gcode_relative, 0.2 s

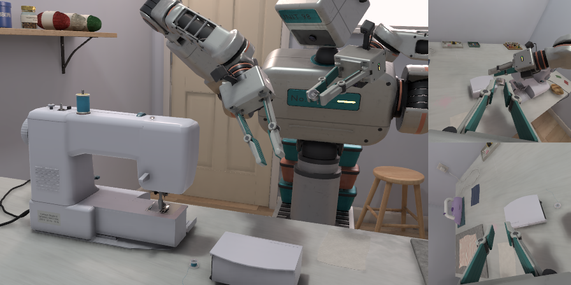R 702 -80 237, 54 44 -72, -1 -85 -53, 28. L 562 3 341, 72 -53 -45, -56 -82 7, 22. Camera 1520 37 452, -94 -26 -24, -28 96 4

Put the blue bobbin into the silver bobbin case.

T1 G91 G1 X5.8 Y-11.8 Z-38.0 A-5.7 B-3.1 C-8.2 S28.2
T2 G91 G1 X6.1 Y4.5 Z-18.2 A-1.6 B-2.1 C-6.3 S0.0
